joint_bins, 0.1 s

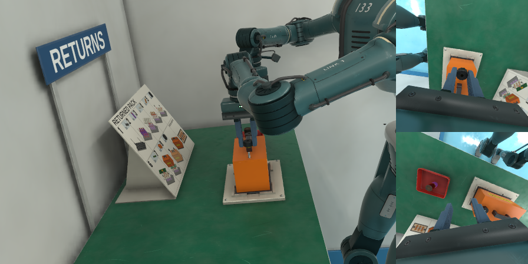R joints 63 61 -63 121 -100 98 23, 385 -255 199, 1 0 -100, -55 84 0, 45. L joints 74 17 -81 99 75 -97 165, 411 10 175, 0 0 -100, 100 -8 0, 25. Torso joints 459. Base. Camera 366 1053 593, 16 -93 -34, -98 -11 -15

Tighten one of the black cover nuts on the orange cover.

128 140 130 129 132 126 83 104 127 128 126 126 126 130 127 34 128 128 128 128
